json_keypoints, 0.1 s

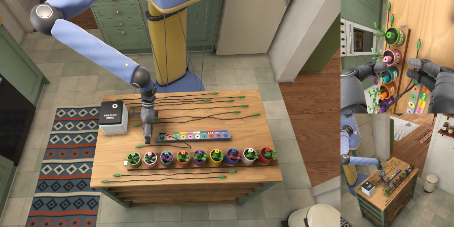R 714 -628 1018, 44 -37 -81, -75 34 -56, 45, tips 0 -35 159, 15 33 160, -15 33 160. Base. Camera 1196 -734 2071, -45 23 -87, 52 85 -4
{"arm": {"points": [660.6, -583.4, 1115.7, 738.6, -639.1, 1036.4, 689.3, -617.1, 999.5], "thumb": [0.0, -34.7, 158.6], "index": [15.2, 32.9, 160.0], "middle": [-15.2, 33.4, 160.2]}, "base": [0.0, 0.0, 0.000]}

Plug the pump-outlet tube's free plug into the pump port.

{"arm": {"points": [668.6, -606.7, 1116.1, 730.1, -667.5, 1026.7, 688.8, -627.7, 995.1], "thumb": [0.0, -34.8, 158.6], "index": [15.2, 33.0, 159.9], "middle": [-15.2, 34.1, 160.0]}}
